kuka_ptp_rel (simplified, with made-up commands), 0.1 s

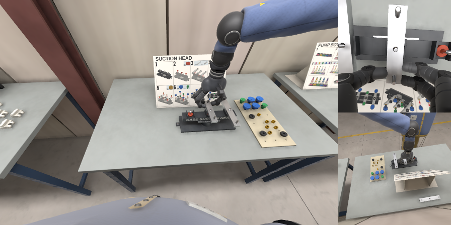R joints 119 32 -116 123 -70 17 75, 626 -121 98, -3 -1 -100, -22 98 -1, 24, tips 0 -25 158, 15 22 160, -15 22 159. Torso joints 613. Base. Camera 133 7 576, 65 11 -76, 16 -99 0

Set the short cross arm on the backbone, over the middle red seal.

PTP_REL {A1 -0.21, A2 -0.01, A3 -0.05, A4 0.00, A5 0.06, A6 -0.23, A7 0.00}
GRIP(9.3)
